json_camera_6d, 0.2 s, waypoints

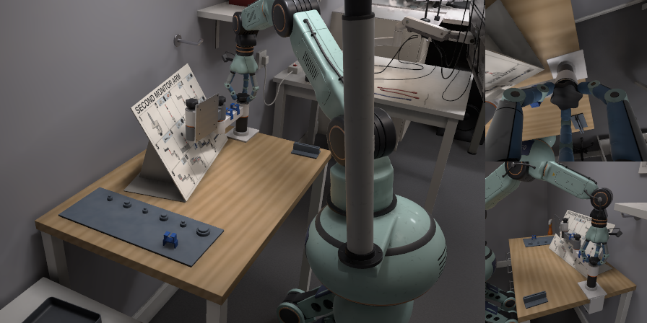R 0 -231 1668, -5 88 48, 95 -11 30, 41, tips 0 -28 146, 24 15 146, -26 15 146. Base. Camera 1529, 5 -88 -48
{"arm": {"position": [0.000, -0.231, 1.668], "rotation": [-0.314, -0.470, 0.825, 0.948, -0.114, 0.296], "gripper": 0.041, "thumb": [0.000, -0.028, 0.146], "index": [0.024, 0.015, 0.146], "middle": [-0.026, 0.015, 0.146]}, "base": [0.000, 0.000, 0.000]}

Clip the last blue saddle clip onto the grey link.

{"arm": {"position": [0.000, -0.233, 1.667], "rotation": [-0.251, -0.476, 0.843, 0.967, -0.083, 0.241], "gripper": 0.027, "thumb": [0.000, -0.001, 0.133], "index": [-0.011, 0.003, 0.126], "middle": [0.003, -0.011, 0.125]}, "base": [0.000, 0.000, 0.000]}
